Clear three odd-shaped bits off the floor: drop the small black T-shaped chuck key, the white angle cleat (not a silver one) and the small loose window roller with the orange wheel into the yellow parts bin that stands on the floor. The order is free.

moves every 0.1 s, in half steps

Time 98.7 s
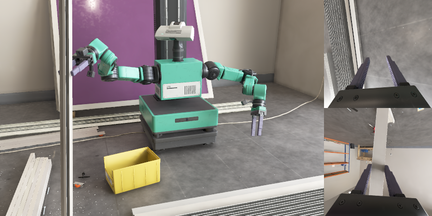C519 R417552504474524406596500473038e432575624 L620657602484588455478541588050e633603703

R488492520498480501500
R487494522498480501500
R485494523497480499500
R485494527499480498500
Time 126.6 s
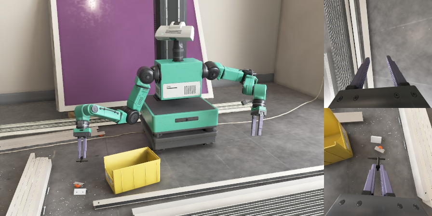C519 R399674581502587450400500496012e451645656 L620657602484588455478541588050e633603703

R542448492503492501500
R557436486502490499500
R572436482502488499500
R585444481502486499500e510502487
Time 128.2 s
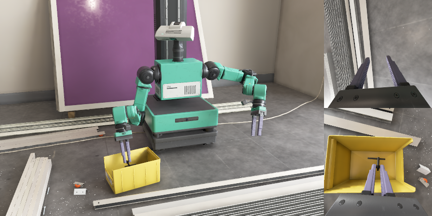C519 R457676567516590460407500463012e462649657 L620657602484588455478541588050e633603703

R498564501e490500528
R498544501500502500522e492498518
R498522501
hold
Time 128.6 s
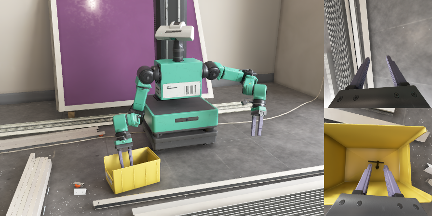C519 R457685567516590460407500463034e461649661 L620657602484588455478541588050e633603703

hold
hold
hold
hold
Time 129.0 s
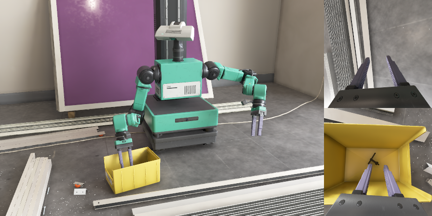C519 R456685567516590459407500463034e461649662 L620657602484588455478541588050e633603703

hold
hold
hold
R500478500
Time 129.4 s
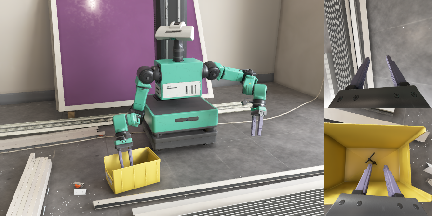C519 R457684567516590460407500463034e461649661 L620657602484588455478541588050e633603703

R500456500e507502486
R500430500e509500475
R498410501500500500503e508496460
R487398499500504500500
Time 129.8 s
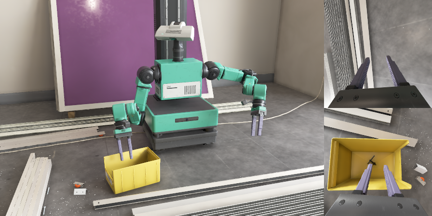C519 R456668567515590459407499464037e462649656 L620657602484588455478541588050e633603703

R473404498497510499509
R445430496497522499500
R420464493496532500508
R408492491496536500500e483494496
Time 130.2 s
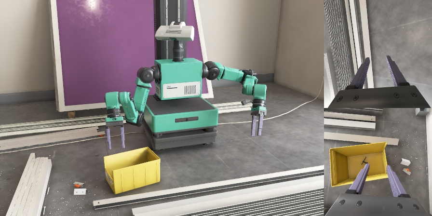C519 R443655566508589454402499481051e460647648 L620657602484588455478541588050e633603703

R406508492496536500507e487496501
R405516493494536500500e511500489
R405518493494538500507e532500472
R407520494494538500500e538496459
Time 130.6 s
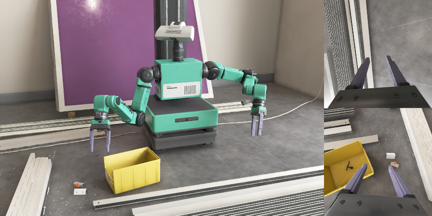C519 R422659565496587450400500509065e462646645 L620657602484588455478541588050e633603703

R407520494494536502506e534488454
R411534492496534501500e524486463
R421548490496530501500e516486470
R440562489497520503500e512492480
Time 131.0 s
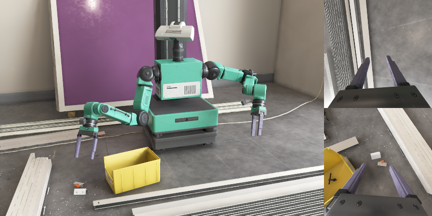C519 R404667563485585450405502531071e466643636 L620657602484588455478541588050e633603703

R459570488499512503500e508496488
R473576487e506498493
R482574488
R487560490
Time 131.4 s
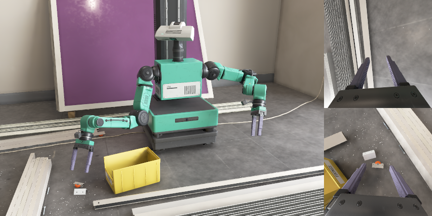C519 R399683561483585451406501534071e466642634 L620657602484588455478541588050e633603703

R491544493
R494524496
hold
hold
hold
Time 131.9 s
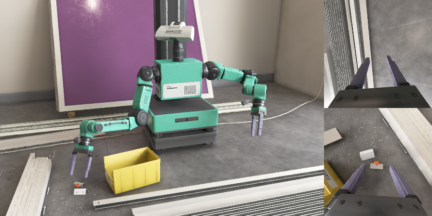C519 R398688560483585451406501534071e465642635 L620657602484588455478541588050e633603703

R502514495501504502500e510496492
R502530488501506502500e516492485
R502534488e510494487
R501530491498504501500e502498495
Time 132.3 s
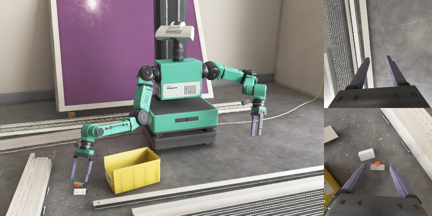C519 R398693558481585451407500537071e467641632 L620657602484588455478541588050e633603703

R502526493
R499522496
R499512498
R500502500
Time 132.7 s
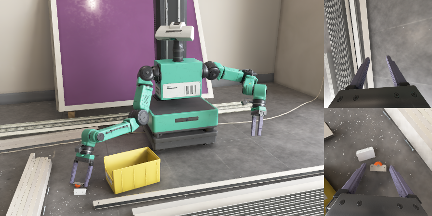C519 R398698557480585451408500538071e467641632 L620657602484588455478541588050e633603703

hold
R500498500500500500460
R500498500500500500460
R500498500500500500460
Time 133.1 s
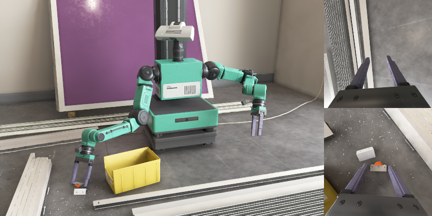C519 R398698557480585451408500538049e467641632 L620657602484588455478541588050e633603703

R500498500500500500460
R500498500500500500490
R500498500500500500490
R500496500500500500490
R500486500
R500470500
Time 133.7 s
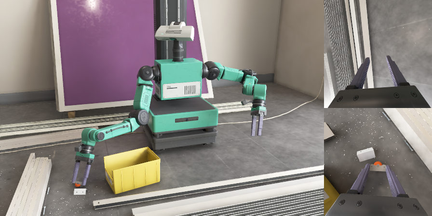C519 R398696557480585451408500538047e467641632 L620657602484588455478541588050e633603703

R501452502
R501438502
R501432502
R501434502
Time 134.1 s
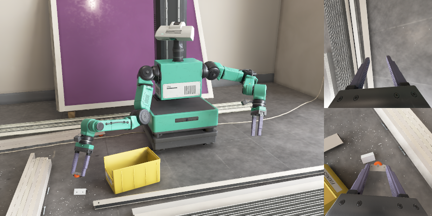C519 R398683558480585451408500538047e469640630 L620657602484588455478541588050e633603703

R500448500
R500466500
R500482500
hold
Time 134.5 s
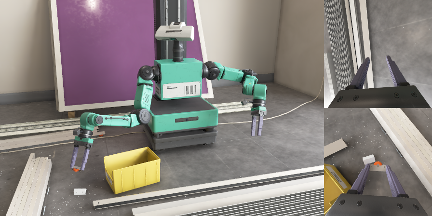C519 R398676558480585451408500538047e469639629 L620657602484588455478541588050e633603703

hold
hold
R514484503500496500500e495510515
R533466506502490499500e494516524
R552446507502482499500e492518529
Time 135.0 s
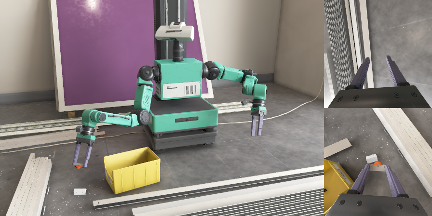C519 R403672559482585451406499534047e468640631 L620657602484588455478541588050e633603703

R568434510502476499500e485520534
R585436514504472499500e488518535
R599444517506468498500e489514532
R607456516506466498500e491514532
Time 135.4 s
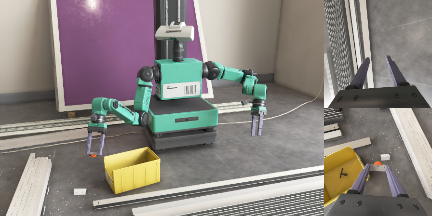C519 R422659561491587451401498514047e466644639 L620657602484588455478541588050e633603703

R611468519506464498500e491512532
R613476520506462498500e489512532
R614482522506462498500e490508528
R614490522506462498500e497508520
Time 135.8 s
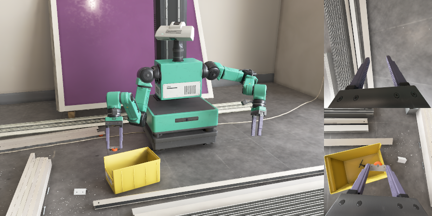C519 R446654565504588453401498487047e465647646 L620657602484588455478541588050e633603703

R613498520505464496500e498506518
R602520518505468496500e494506528
R584544516504472499500e491508538
R556568510502480499500e487508548
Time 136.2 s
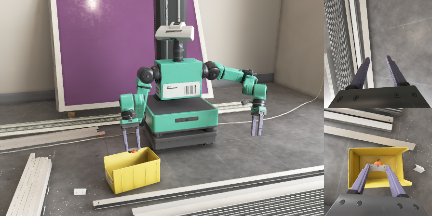C519 R466661569514590459406499465047e464649652 L620657602484588455478541588050e633603703

R528582506501490497500e489506549
R510588503e489502548
R503586501e490502540
R500570500e494502528
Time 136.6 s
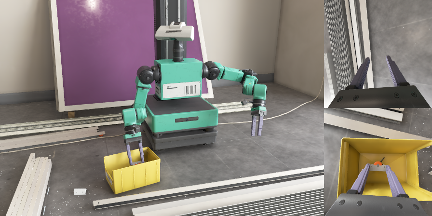C519 R468679569517590460407501463047e461649662 L620657602484588455478541588050e633603703

R500548500498500501522e490498519
R498524501e489498511
hold
hold
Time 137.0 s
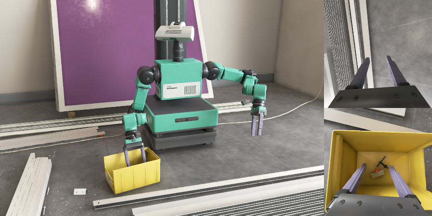C519 R468684569516590459407500463069e460649665 L620657602484588455478541588050e633603703

hold
hold
hold
R500478500e512502491
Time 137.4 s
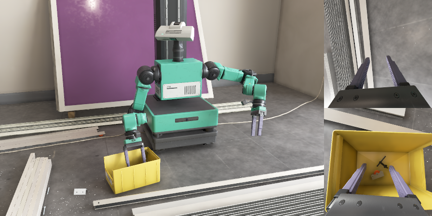C519 R468684569516590459407500463069e460649665 L620657602484588455478541588050e633603703

R500454500
R500428500
R497408499e506496457
R487398494500502500500e515494440
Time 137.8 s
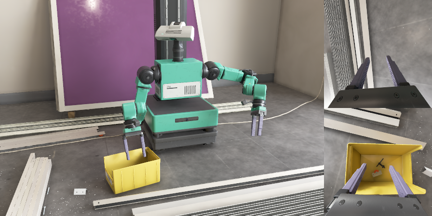C519 R467667569516590459407500463069e462649659 L620657602484588455478541588050e633603703

R470402488500506500500e518492432
R439432481497514499500
R412468473495520498503
R397496468496522500500
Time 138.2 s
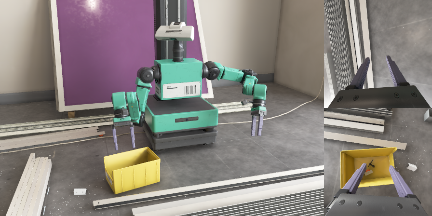C519 R453655564512589455403500474070e462647648 L620657602484588455478541588050e633603703

R392510465496522500500
R392518465494524500500e470486488
R392520465494524500500e468484489
R390518466494524500500e480484478
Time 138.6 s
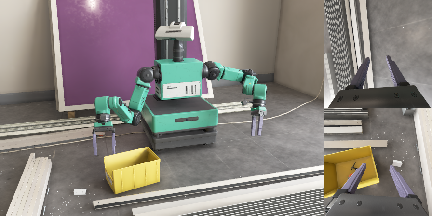C519 R429659557505587451400501490072e456644644 L620657602484588455478541588050e633603703

R392520467494524500500e502484461
R403532467494522502500e513484456
R417546469494518502500e503482469
R438560473496512501500
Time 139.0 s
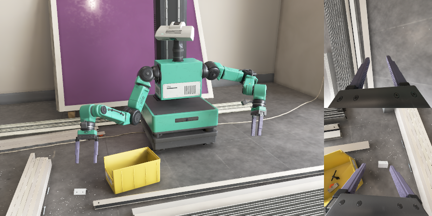C519 R410667551499585448400502504072e456640636 L620657602484588455478541588050e633603703

R459570478497508503500
R476576482
R483576485
R489564487
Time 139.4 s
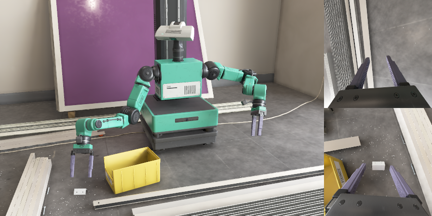C519 R405683547497585448400501507072e454638634 L620657602484588455478541588050e633603703

R492548490
R496526495
hold
hold
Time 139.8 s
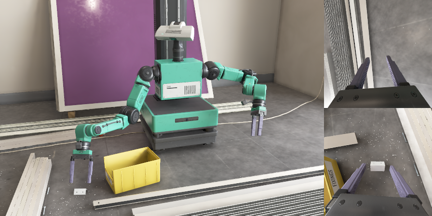C519 R404688546497585447400500507072e454637634 L620657602484588455478541588050e633603703

hold
R500514496
R501528491500498500500
R500532489
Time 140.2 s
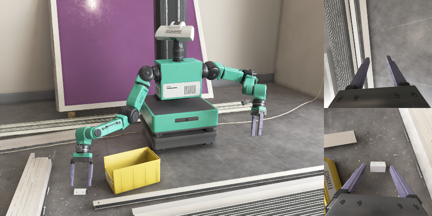C519 R404692545497585447400500506072e453636633 L620657602484588455478541588050e633603703

R499530492
R499526496
R499520498
R501510497
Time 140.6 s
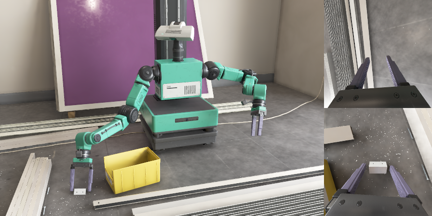C519 R404698544497585447400500506072e453635631 L620657602484588455478541588050e633603703

hold
R500498500
R501498502500500500460
R501498502500500500460
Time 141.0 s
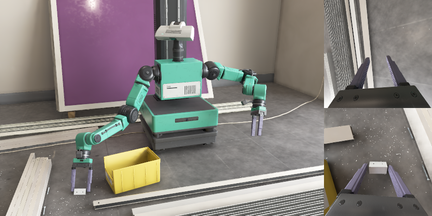C519 R404697544497585447400500506053e453635631 L620657602484588455478541588050e633603703

R500498500500500500460
R500500500500500500490
R500498500500500500490
R500486500500500500490
R500470500
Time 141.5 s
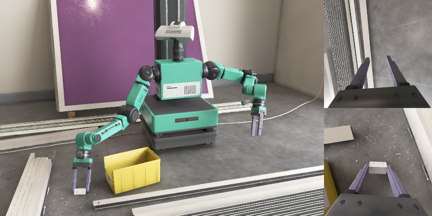C519 R404697544497585447400500506053e453635631 L620657602484588455478541588050e633603703

R501450502
R501436502e497506510
R498432501
R498434501
